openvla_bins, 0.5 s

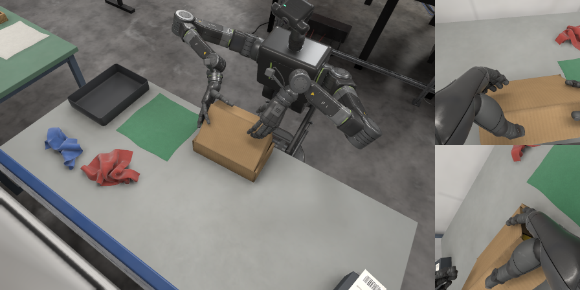R 10 -128 1174, 54 80 -27, -78 59 21, 96, tips 20 -13 123, 26 105 124, 5 153 103, -25 142 100, -39 126 81. L 141 -88 1093, -43 22 87, 35 -85 39, 84, tips 15 2 124, 21 -96 125, 4 -97 125, -12 -97 122, -27 -96 107. Base. Camera 1883, 3 -59 -80

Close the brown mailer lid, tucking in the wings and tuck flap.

128 128 128 128 128 128 255 128 128 128 119 133 126 128 128 128 134 130 126 129 127 131 109 124 142 101 180 135 225 128 128 128 128 128 128 128 128 128 128 128 128 128 128 128 128 128 128
